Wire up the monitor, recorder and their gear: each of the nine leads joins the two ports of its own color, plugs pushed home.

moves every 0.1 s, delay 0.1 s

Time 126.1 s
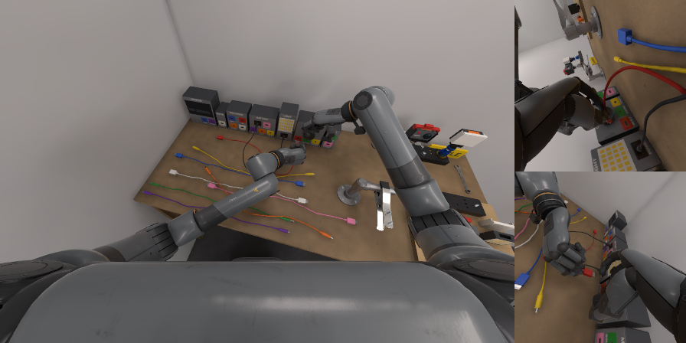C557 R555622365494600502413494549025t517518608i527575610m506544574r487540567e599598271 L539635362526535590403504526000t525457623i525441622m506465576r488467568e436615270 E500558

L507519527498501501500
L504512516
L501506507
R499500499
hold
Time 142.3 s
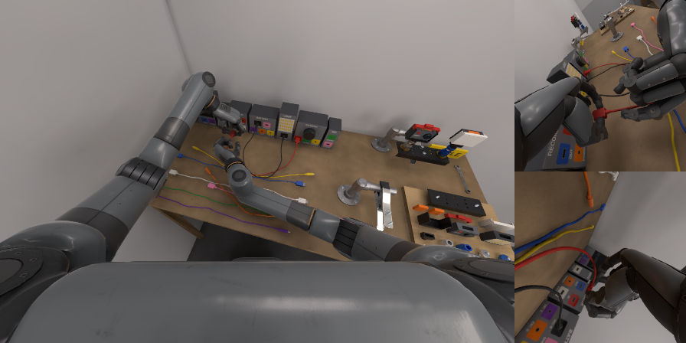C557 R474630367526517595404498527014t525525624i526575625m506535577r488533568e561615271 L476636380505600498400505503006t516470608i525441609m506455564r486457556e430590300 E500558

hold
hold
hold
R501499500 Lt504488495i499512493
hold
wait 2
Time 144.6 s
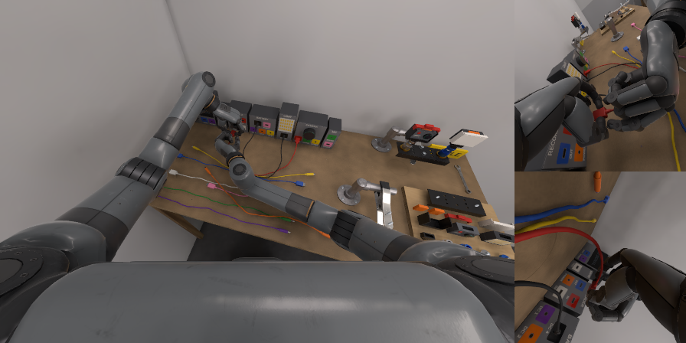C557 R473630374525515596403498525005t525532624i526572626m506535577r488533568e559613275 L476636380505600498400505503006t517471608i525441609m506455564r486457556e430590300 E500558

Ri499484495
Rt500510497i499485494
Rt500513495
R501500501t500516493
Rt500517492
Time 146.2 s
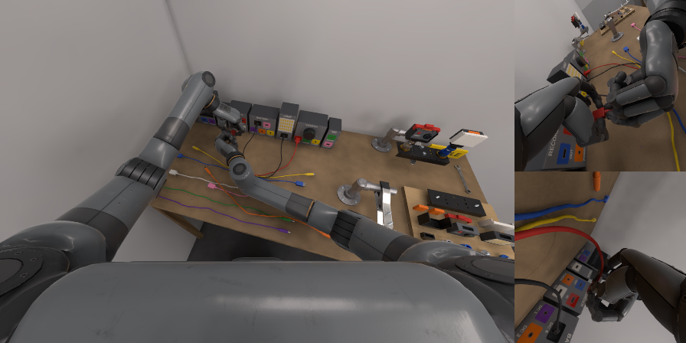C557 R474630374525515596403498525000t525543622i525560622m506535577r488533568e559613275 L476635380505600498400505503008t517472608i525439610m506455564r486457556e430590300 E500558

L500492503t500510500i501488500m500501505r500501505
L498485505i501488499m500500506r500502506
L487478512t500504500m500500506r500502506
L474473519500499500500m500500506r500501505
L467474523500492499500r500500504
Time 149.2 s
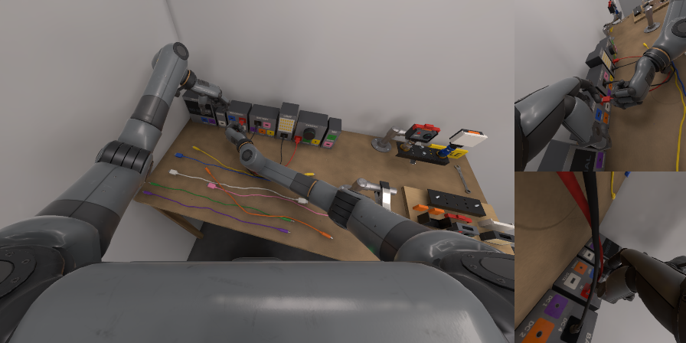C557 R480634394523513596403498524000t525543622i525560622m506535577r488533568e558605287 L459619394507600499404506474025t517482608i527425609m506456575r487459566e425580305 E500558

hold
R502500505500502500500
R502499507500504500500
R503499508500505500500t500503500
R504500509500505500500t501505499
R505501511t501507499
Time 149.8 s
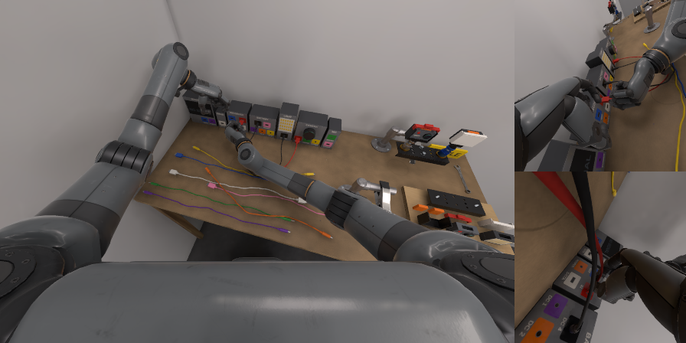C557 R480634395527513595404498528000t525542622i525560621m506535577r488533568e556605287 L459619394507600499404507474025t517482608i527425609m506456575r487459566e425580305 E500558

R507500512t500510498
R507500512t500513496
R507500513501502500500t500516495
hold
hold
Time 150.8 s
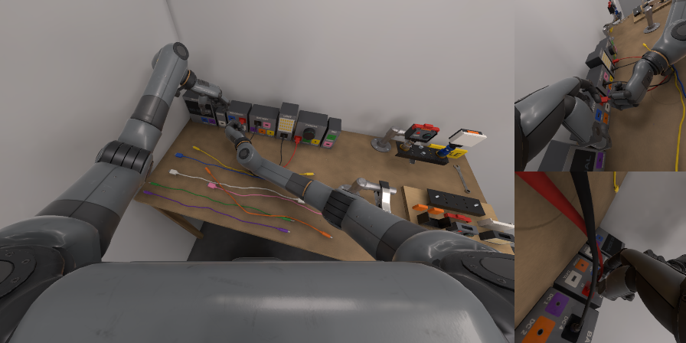C557 R481634395529513595405498530000t525543624i525560622m506535577r488533568e554605287 L459619394507600499404507474025t517482608i527425609m506456575r487459566e425581305 E500558

R503500504
hold
Rt500504496
Rt500503494
Rt500488499i501507499
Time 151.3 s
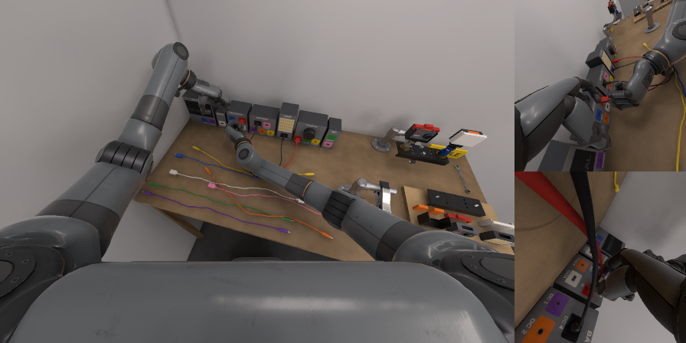C557 R481634395530513595405498530000t525541623i525559622m506535577r488533568e555605287 L459619394507600499404507474025t517482608i527425609m506456575r487459566e426580305 E500558

R503500503t501482500i501507499
Rt501472501i501507499
Rt500489502i501507499
Rt500502502i501508499
Rt500511501i501510500
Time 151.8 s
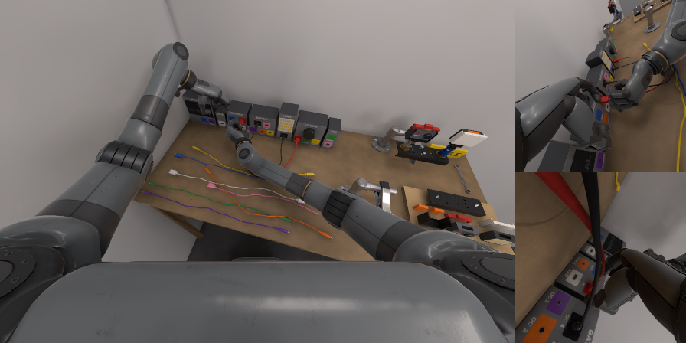C557 R481634395530513595405498531015t526518624i525565618m506535577r488533568e554605287 L459619394507600499404506474025t517482608i527425609m506456575r487459566e425580304 E500558

Ri501515502
Rt499502500i500504503
Rt499499500i500497502
Rt499498500i499494502
Rt500498500i500497502
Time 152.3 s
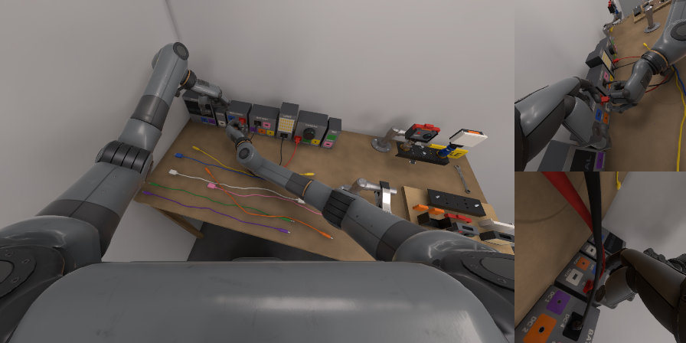C557 R481634396530513594405498531011t525526624i526574621m506535577r488533568e554605287 L459619394507600499404506474025t517482608i527425609m506456575r487459566e425580304 E500558

hold
Ri500501502
Ri500502502
Lt500498500i500501501
R499499498 L498502499500497500500t500495500i499505501
R499499497 L494504497500492500500
R499498495 L487508494500485500500t500496500i499505500
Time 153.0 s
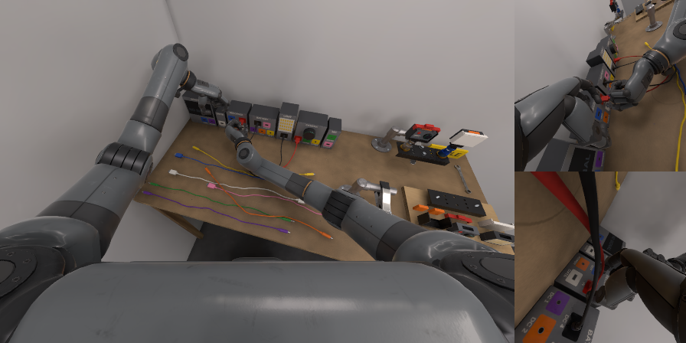C557 R481634395530513594405498531013t525525624i526575625m506535577r488533568e554605286 L458620394507600499405506470021t517479608i526428609m506456575r487459566e425581304 E500558

R498496492 L482512491500479500500i499506500
R497494489 L478514489500474500500
R496492486 L477514488500471500500t500498500
R496490485 L477515488500470500500t500497500
R496487484 L477515489500471501500
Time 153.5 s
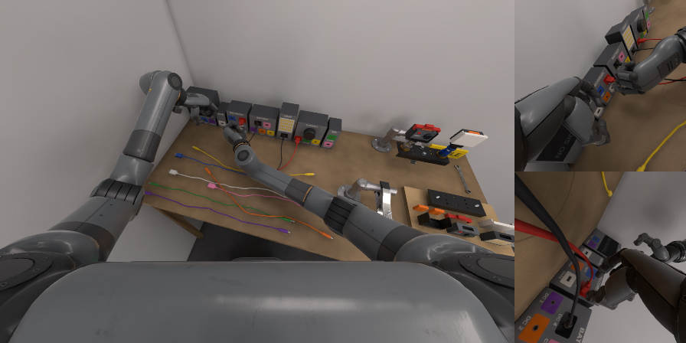C557 R480631390530513594405498531013t525525624i526575625m506535577r488533568e556608283 L447626389507600502428506431014t517476608i526435610m506456575r487459566e417596289 E500558

R496484484 L476515489500471501500t500499499i500502498m500500499
R496482485 L476515489501470500500t500499500i500500499m500501500
R496482486 L477516489501470500500i500499500m500501500
R496483487 L477517489500471500500m500500501e511518477
R497486490e504500500 L479524491500474500500
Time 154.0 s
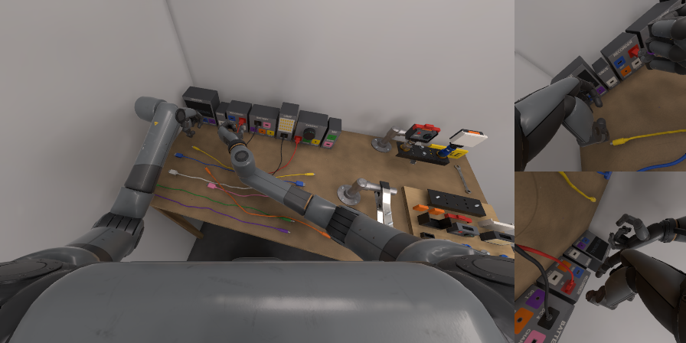C557 R477622382530513594405498531013t525525624i526575625m506535577r488533568e557611278 L434634383504600506476507403010t517473608i526435609m506457575r487459566e415608273 E500558

R498488492e506497504 L483534493500478500500
R499491494e506497504 L489538496499486501500
R499494495e504497504 L495535498500494501500
R499497497e503498503 L499524499
R500498499 L500512499500500500500
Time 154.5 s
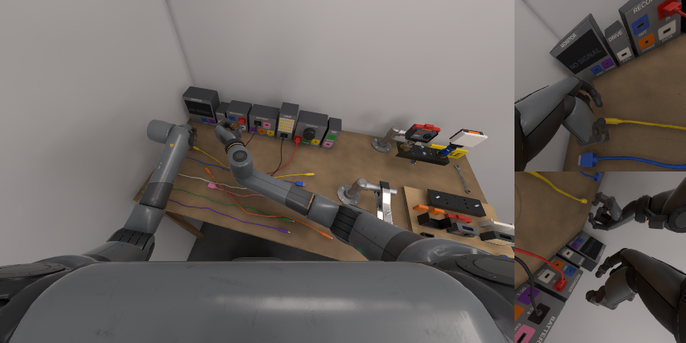C557 R476617378530513594405498531013t525525624i526575625m506535577r488533568e560611279 L427652379503600506503506400011t517473608i526434609m506456575r487459566e421614265 E500558

R500499499 L500504500
hold
hold
L500504499500501500500
L499508498500503500500
L499510498
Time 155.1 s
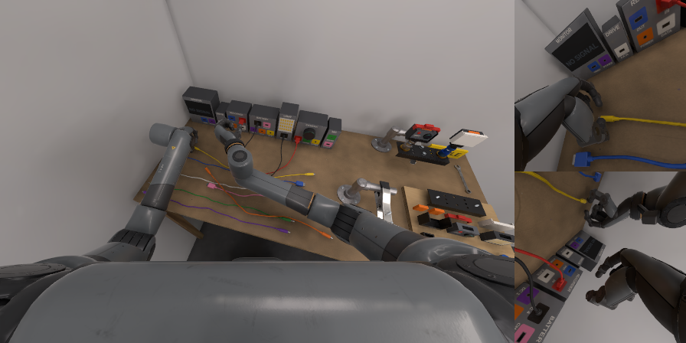C557 R476617377530513594405498531013t525525624i526575625m506535577r488533568e560610279 L427654379503600506503506400011t517473608i526434609m506456575r487459566e422614264 E500558

L500509499
L501506500
hold
hold
hold
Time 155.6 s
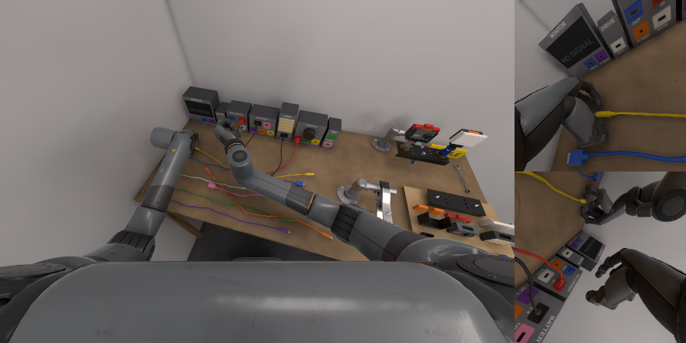C557 R476617378530513594405498531013t525525624i526575625m506535577r488533568e560610279 L427657379503600506501506400011t517473607i526434609m506456575r487459566e421615264 E500558

Lt500495500i499505500
hold
L500501500i499505500
Li499505500
Li499505500
Li499505500
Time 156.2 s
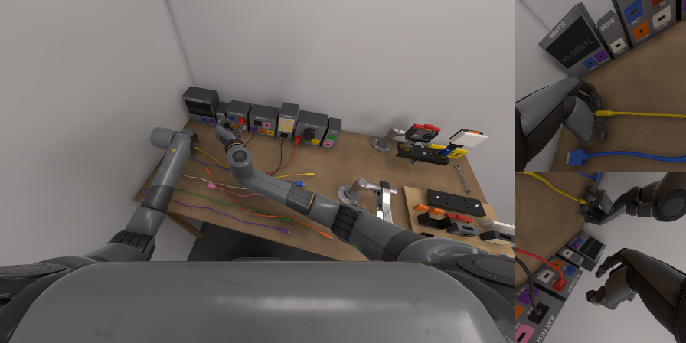C557 R476617377530513594405498531013t525525624i526575625m506535577r488533568e560610279 L427657379503600506501506400003t517468607i525441609m506456575r487459566e421615264 E500558

Lt500498500i499505499
Lt500501500i500501499
Lt501498499i500502498m500500498r500500499
Lt501497499i500503498m500501497r500500497
hold
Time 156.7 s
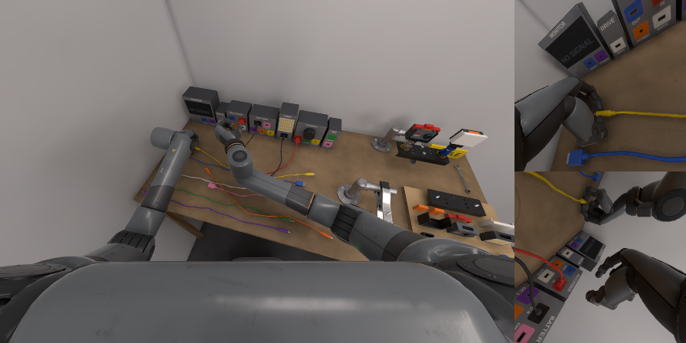C557 R476617377530513594405498531013t525525624i526575625m506535577r488533568e560610279 L427657379503600506501506400001t517468607i525445608m506456574r487459566e421615264 E500558

Lm500500497r500500497
Lt501496499i500503499m500500497r500500497
Lm500500497
Lt500496499m500500497r500500497
R501500499 L500496500t501493498i500506497m500500497
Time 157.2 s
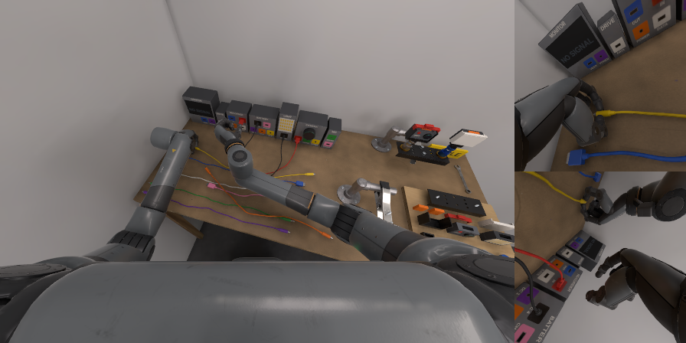C557 R476617377530513594405498531013t525525624i526575625m506535577r488533568e560610279 L427657379503600506501506400000t517467607i525445609m506457570r487459561e421615264 E500558

R503500497500499500500 L500488500t501490496i499510495m500500497r500499498
R508501493499498500500 L506477500500502501500t502489495i499510494m500500497r500499498
R513502488498497500500 L516465499499507501500t502489495i499511494r500499498
R520503483497496500500 L531464498499514500500t502489495m500499498r500499498
R525504478497495501500 L547473498500520500500m500499498
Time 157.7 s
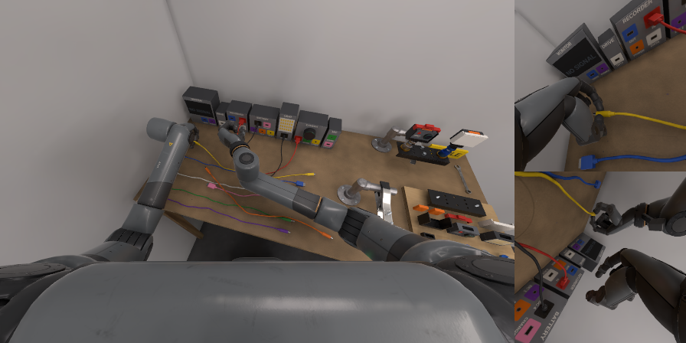C557 R481617373527515595404499527013t525525624i526575625m506535577r488533568e565611277 L432646379503600506493506400000t516466607i525446609m506457566r487458558e421614265 E500558

R527505476497494501500 L556482498500525500500r500499499
R529505476496494501500 L560485498499527500500
R530507476496493500500 L560489497499527500500
R530510477495492500500 L561492497499527499500
R523513485494491501500 L562495498499527499500
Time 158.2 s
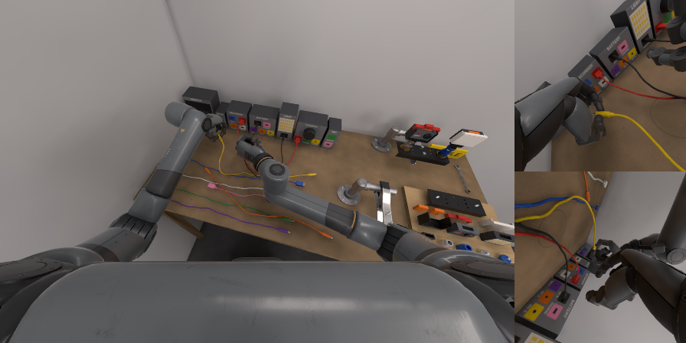C557 R495621360514522597401499515013t525525624i526575625m506535577r488533568e585610265 L463637377504600504448505415000t516465607i525446609m506456564r486457557e422611273 E500558

R511518497494490501500 L563498498499527499500
R502518507495492501500 L556501499499524499500
R496513511497495500500 L546501499500520500500
R494507509498498500500 L532500499500514500500
R496503504499499500500 L517500499500508499500
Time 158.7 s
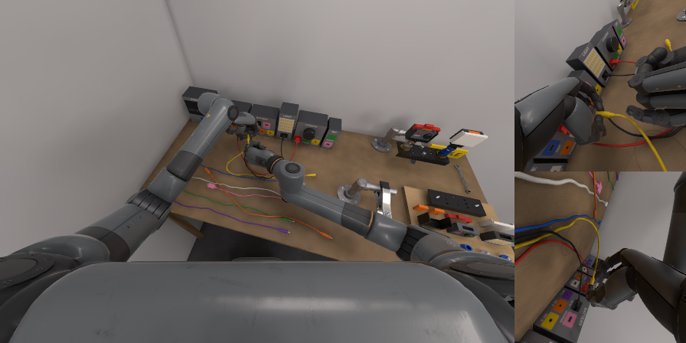C558 R498629361501530595400499501013t525525624i526575625m506535577r488533568e594606263 L493636376505600501416505445000t515465607i525446609m506456564r486457557e430605285 E500558

R498501501 L506500499
hold
hold
Lt504489495i499511493m500499499
hold
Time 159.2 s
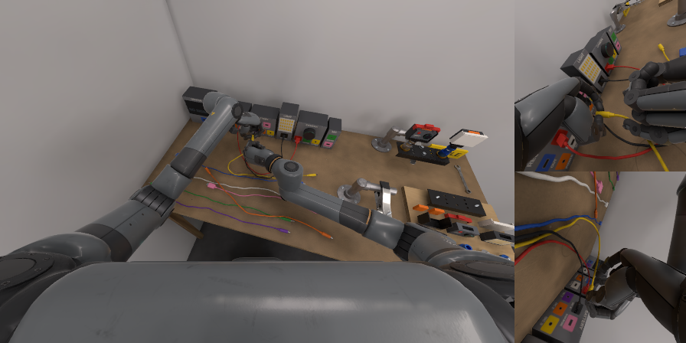C557 R498630362500531595400499501013t525525624i526575625m506535577r488533568e593606265 L496636376506600500414506449000t515465607i525446609m506456564r486457557e433603288 E500558

R499500502500501500500
R496500506501503500500
R494501511502505500500
R494502516502505500500e483508505
R495502515502503500500e486505506
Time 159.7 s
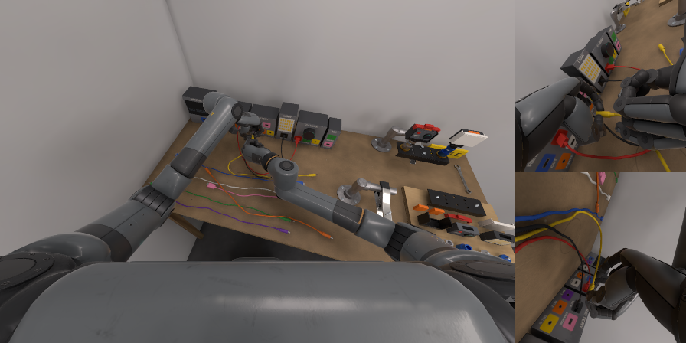C557 R496630365505529596400499506013t525525624i526575625m506535577r488533568e589608266 L496636376506600500414506449000t516465607i525446609m506455563r486457557e432603288 E500558

R498501510e492502503
Re497501501
R501500500
hold
hold
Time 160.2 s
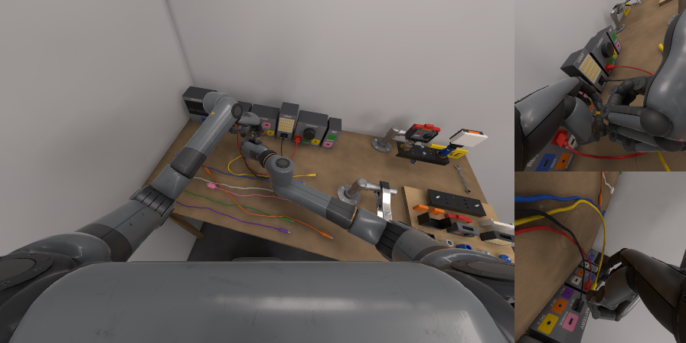C557 R495631369507528596400499508013t525525624i526574625m506535577r488533568e585609267 L496636376506600500414506449000t516465607i525446609m506455563r486457557e432603288 E500558

hold
R500501500
hold
R500501500
hold
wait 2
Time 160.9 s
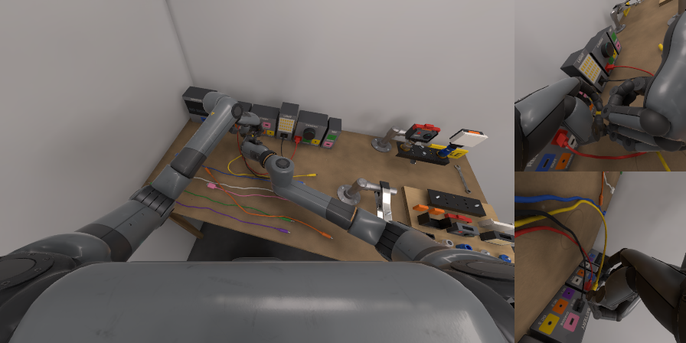C557 R496631369507528596400499508013t525525624i526574625m506535577r488533568e585610267 L496636376506600500414506449000t516465607i525446609m506455563r486457557e433603288 E500558

Rt500518498i499492501
Rt500520497i498484496
Ri498484496
Ri498484495
Rt501507498i499485494 Lt505489495
Rt501510497i499485494
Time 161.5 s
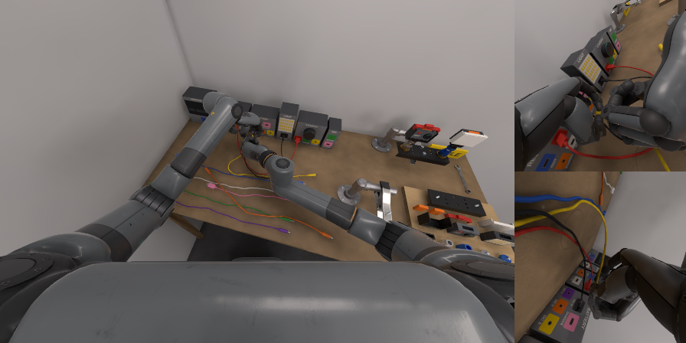C557 R495631369507528596400499508000t525541623i525560623m506535577r488533568e585610267 L496636376506600500414506449000t516465607i525446609m506455563r486457557e432603288 E500558

Rt502515495
Rt502520492i499488494
Rt502523489
Rt502525487
hold
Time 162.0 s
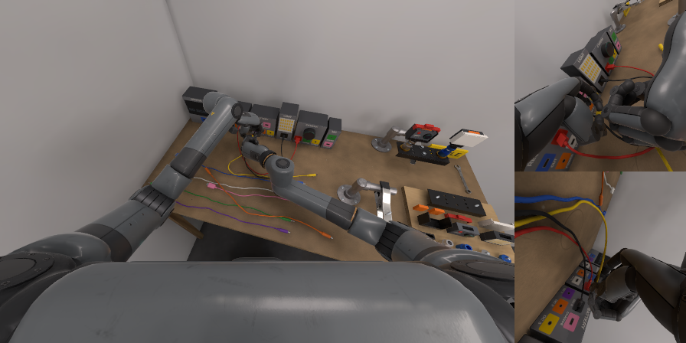C557 R496631369507528596400499508000t525542623i525559622m506535577r488533568e585610267 L496636376506600500414506449000t517466607i525446609m506455563r486457557e432603288 E500558

hold
R500499500 L501499500t504490496i499510494
R500498500 Lt502495498i500505497
L501498500t500501500i500499500
R499498500
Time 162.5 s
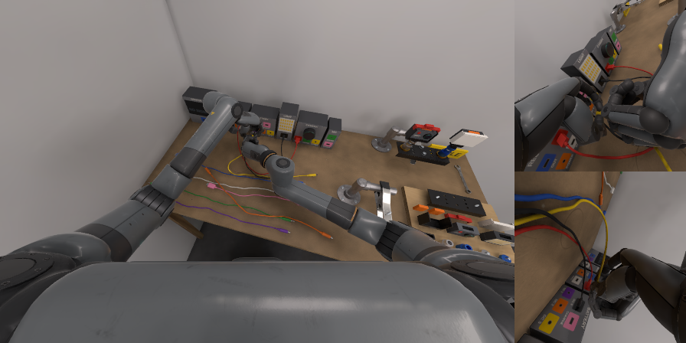C557 R496631369507528596400499508000t525544622i525561622m506535577r488533568e585609267 L496636376506600500414506449000t516466607i525446609m506455563r486457557e432603288 E500558

L500499500t500502500i500498500
R500499500 L500498500t501502500i500498500
L499492502t501504500i500496500
L495486504t501510500i501488499m500501505r500502504
L483479503t501513501i501486499m500502507r500501505
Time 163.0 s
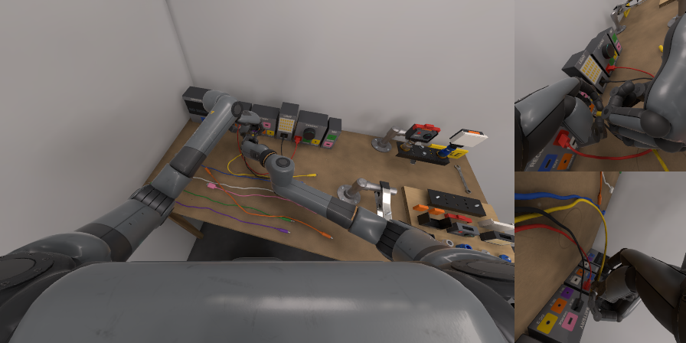C557 R495630369507528596400498508000t525545621i525562623m506535577r488533568e585609267 L496634376506600500414506449004t516469607i525443609m506455563r486457557e432603288 E500558

L471476501t501507501i501489500m500501508r500501505
R500500499 L467479499t501501500m500500506r500501506
R501500500500501500500 L470486498m500500505
R507504503499504498500 L481493499r500501504
R515510508498507496500 L492497500m500500502
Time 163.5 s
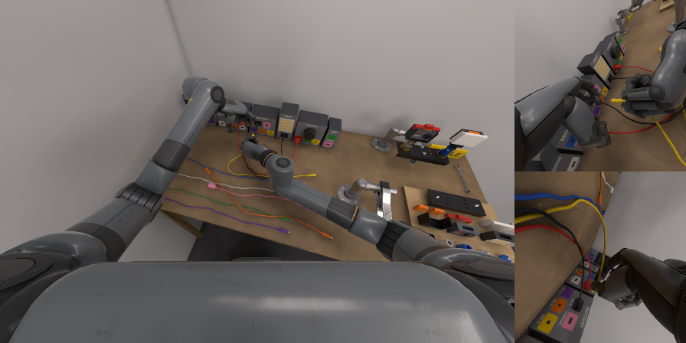C557 R496630369507528596400499508000t525545621i525562623m506535577r488533568e585609267 L483624377506600501414506449019t517478608i526429609m506456573r487460565e425601289 E500558

R525518516497512494500 L498500500
R531524522496515492500
R527525524497512493500
R519522523498508496500 L500501500
R511514516e493499508
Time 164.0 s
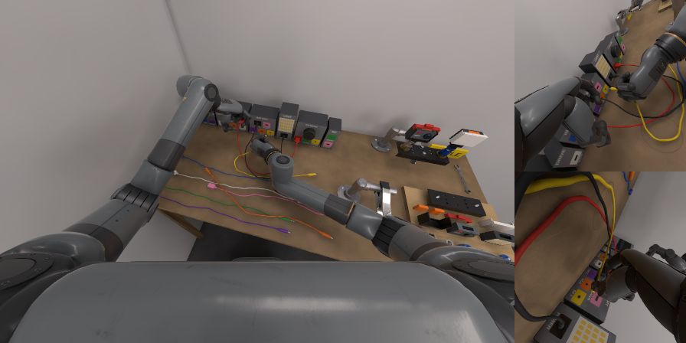C557 R509641378530531590404510528000t525545621i525562623m506535577r488533568e583609270 L480623377506600500414506449018t517478607i526429609m506456575r487460567e424600288 E500558

R504507507
R501502502
hold
L500500500
hold
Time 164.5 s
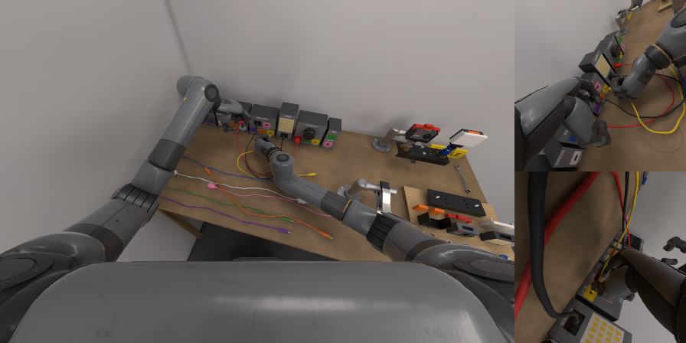C557 R512645382533531589406512531000t525545621i525562623m506535577r488533568e581609272 L480623377506600500414506449018t517478607i526429609m506456575r487460567e424601288 E500558

hold
R501500501500498500500
R502500501500496499500
R503501501501495499500
R502501501501495500500
R503501502501495500500
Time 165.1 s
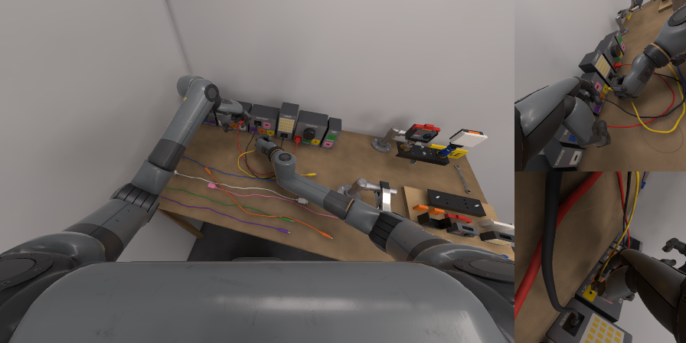C557 R512645383529530591404512526000t525545621i525562623m506535577r488533568e582608272 L480624377506600500414506449018t517478607i526429609m506456575r487460567e424601288 E500558

R503500502501495500500
R502500503
R501500504
R500499504
R500499503
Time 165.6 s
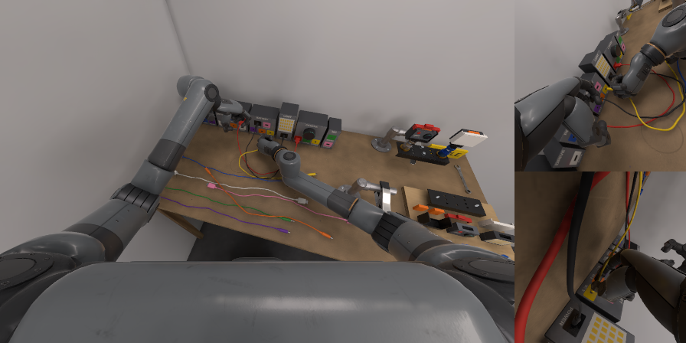C557 R513645384523529593403512520000t525545621i525562623m506535577r488533568e583608272 L480624377506600500414506449018t517478607i526429609m506456575r487460567e424601288 E500558

R501500503
R501500503t501499500
R501500503
Rt501499501
Rt501505499
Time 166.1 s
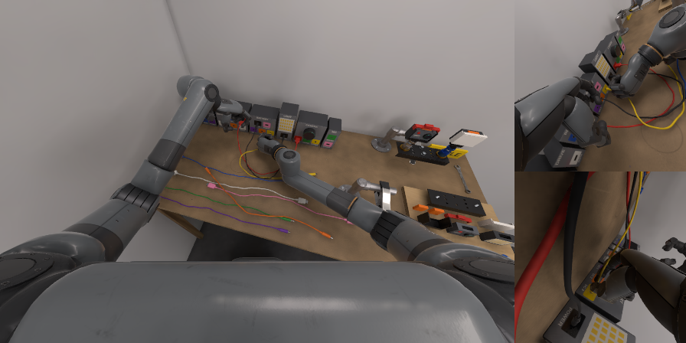C557 R513645386523530593403512520000t525540623i525558622m506535577r488533568e583607273 L480623377506600500414506449018t517478607i526429609m506456575r487460567e424601288 E500558

Rt500513497
Rt499518495
hold
hold
Rt500515495
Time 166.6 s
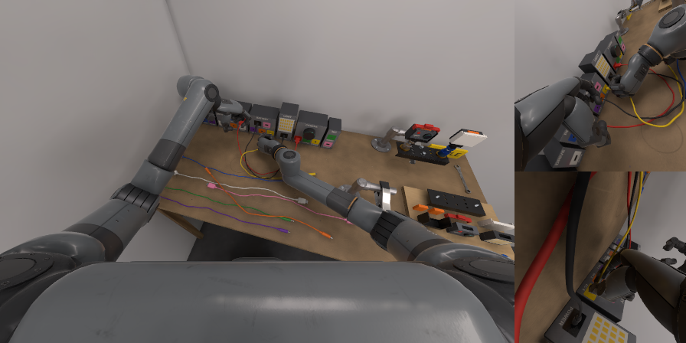C557 R514645386523530593403512520000t526539624i524556621m506535577r488533568e583607273 L480623377506600500414506449018t517478607i526429609m506456575r487460567e424601288 E500558

R500499503500501500500t499515495i499489495
R499499505501505500500
R498499507502509500500t498515495
R500499508501510499500t497515495
R502499508501509499500t496515495
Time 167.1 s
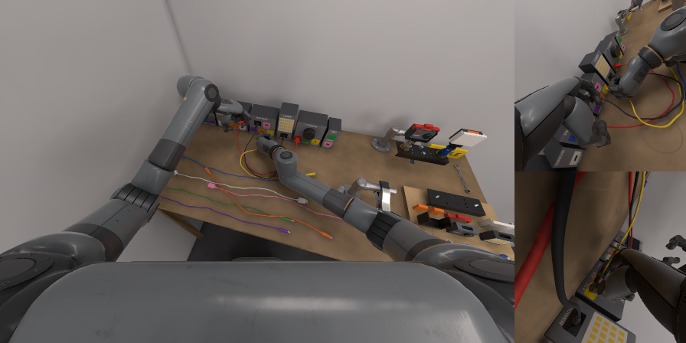C557 R513645386529529591404512527000t526540624i524557621m506535577r488533568e580609273 L480623377506600500414506449018t517478607i526429609m506456575r487460567e424601289 E500558

R503500509
R504500511
R505499513
R506499514
R507499515t504514495
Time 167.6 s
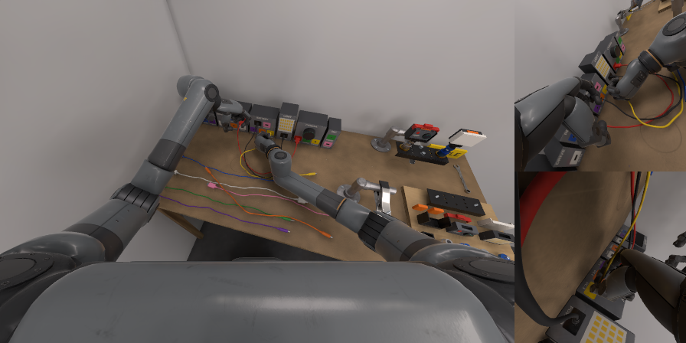C557 R513645388536528589407512534000t524540624i524556621m506535577r488533568e577610275 L480623378506600501414506449018t517478607i526429609m506456575r487460567e424601289 E500558

R507499516t505514495
hold
Rt501514495
R507499509t495515495
R507498505t490514495
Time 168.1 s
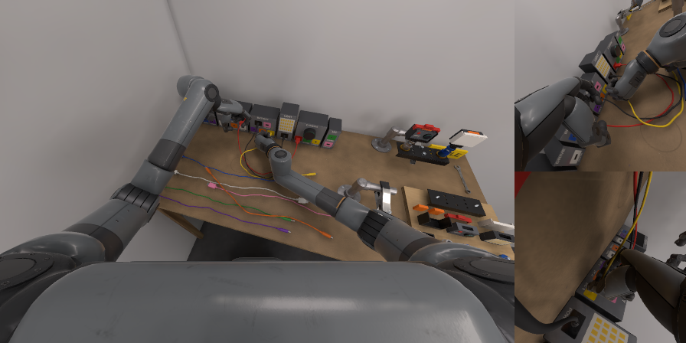C557 R513645389536529589407512533000t531541624i524552618m506535577r488533568e577610275 L480623377506600500414506449018t517478607i526429609m506456575r487460567e424601289 E500558

R507498503 L502501501
R505497502 L502501501
R500497498t502509497
R498497496 L499499499
Rt503510496
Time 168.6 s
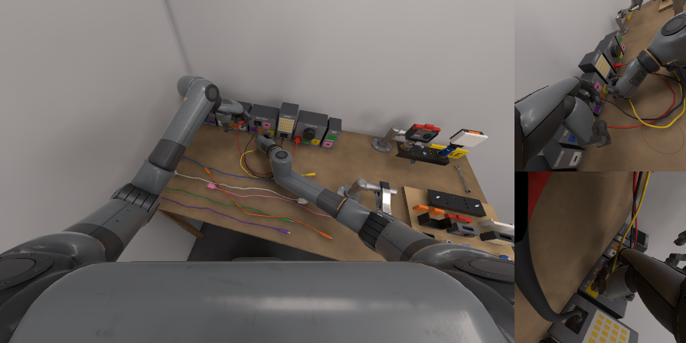C558 R514645387536528589407512534000t523544623i524553619m506535577r488533568e577610273 L480624377506600500414505449018t517478607i526429609m506456575r487460567e424601288 E500558

hold
R499499499 L499500500
hold
R500500500 L500499499
L501499499
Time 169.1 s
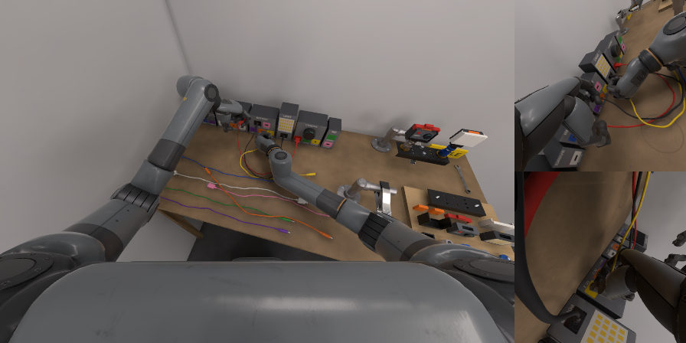C557 R513645387537528589407512535000t525543624i524553619m506535577r488533568e577610273 L480624377506600500414506449018t517478607i526429609m506456575r487460567e424600288 E500558

hold
hold
hold
R500499499t499493500i500505503
Rt500485500i502515505
Rt499484500i501515505
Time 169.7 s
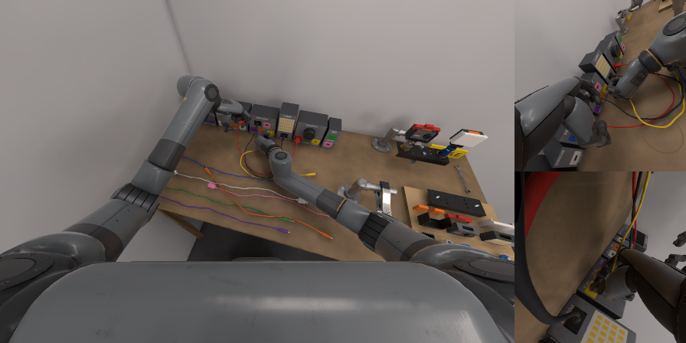C557 R514645387537528589407512535000t525540624i524555620m506535577r488533568e577610273 L480623377506600500414506449018t517478607i526429609m506456575r487460567e424601288 E500558

R501500500t500487500i502515503
Ri501513501
Ri501507500
hold
Ri500499500
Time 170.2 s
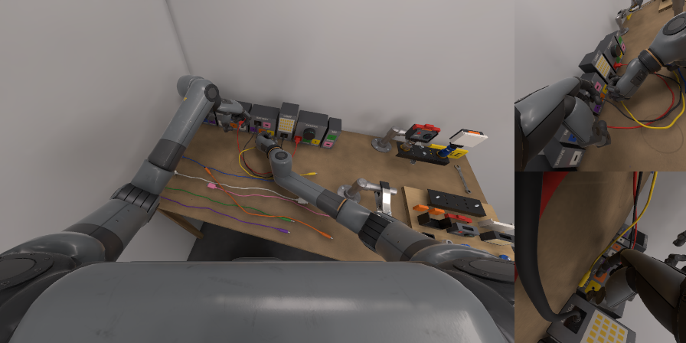C557 R514645387537528589407512535014t525525624i526576625m506535577r488533568e577610273 L480623377506600500414506449018t517478607i526429609m506456575r487460567e424601288 E500558

hold
L501500500
hold
L500500500
hold
R502499497500496500500
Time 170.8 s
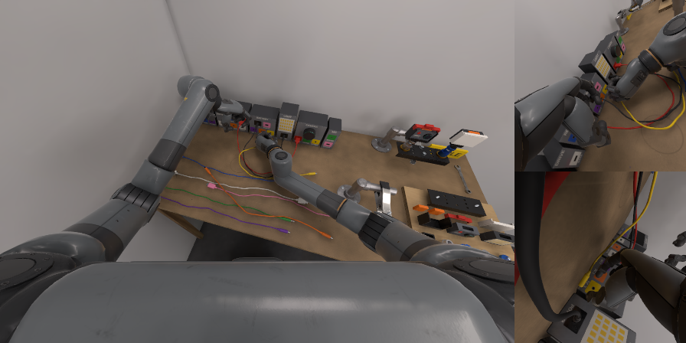C557 R514645387537528589407512535014t525524624i526575625m506535577r488533568e577610273 L480624377506600500414506449018t517478607i526429609m506456575r487460567e424601288 E500558

R504500494500491500500
R504500493500489500500
R504499495501491500500
R502500497500494500500
hold
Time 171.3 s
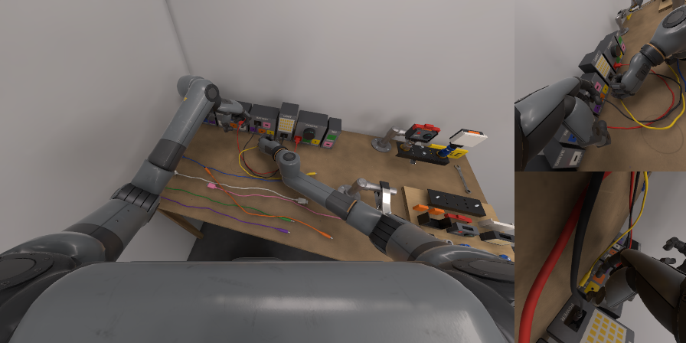C557 R515645385524527593403512522014t525524624i526575625m506535577r488533568e583609271 L480624377506600500414506449018t517478607i526429609m506456575r487460567e424600288 E500558

L499500500
hold
Rt500507500i500493500
Rt500521498i499492501
Ri499484496
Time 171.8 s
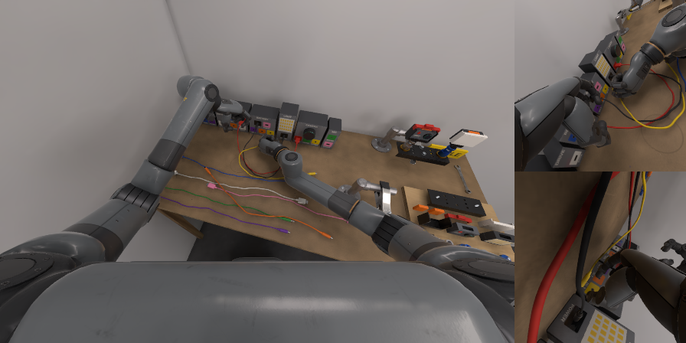C557 R515645385522528593403512519012t525525624i526573625m506535577r488533568e584608271 L480624377506600500414506449018t517478607i526429609m506456575r487460567e424601288 E500558

Ri499484495
Ri499485495
Ri499485493
Ri499486493
Rt501503499i499486493
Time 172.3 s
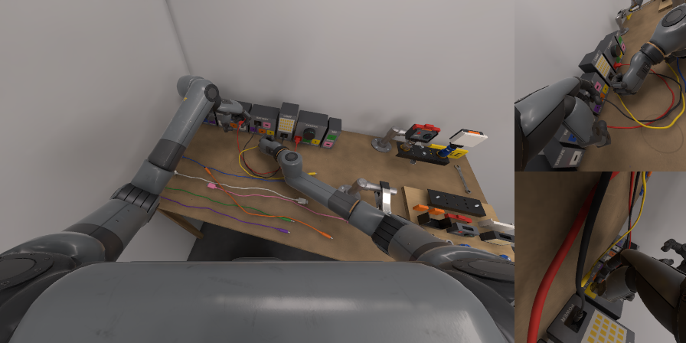C557 R515645385522528593403512520000t525542623i524555621m506535577r488533568e584608271 L480624377506600500414506449018t517478607i526429609m506456575r487460567e424601288 E500558

Ri499486492
Ri499486492
Ri499488492
hold
Ri499489493
Rt499492500i500504503
Rt500487500i501515506
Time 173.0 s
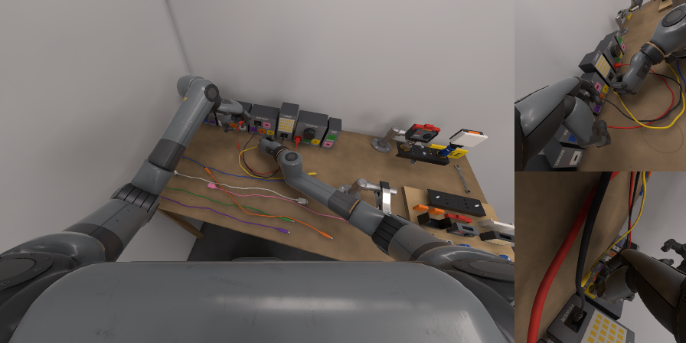C557 R515645385522528593403512520000t525538624i524548617m506535577r488533568e584608271 L480624377506600500414506449018t517478607i526429609m506456575r487460567e424601288 E500558

Rt500488500
Ri501514504
Ri501513502
Ri501512501
hold
